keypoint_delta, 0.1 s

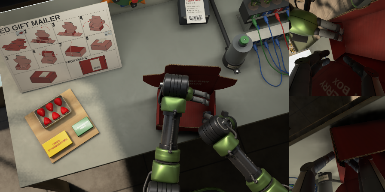R 259 1329 330, -13 88 45, -98 -17 4, 7, tips 0 -12 143, 12 12 145, -12 13 145. L 198 1248 374, 69 73 0, -70 66 28, 33, tips 0 25 145, 12 -26 146, -12 -24 146. Base. Camera 2168, 0 95 30, 100 0 0

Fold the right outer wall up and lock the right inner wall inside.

R500504501492499498507501498t500506498i500496499m500494498 L510503502519485498505488511t500496500i500504500m500504500 B500500500
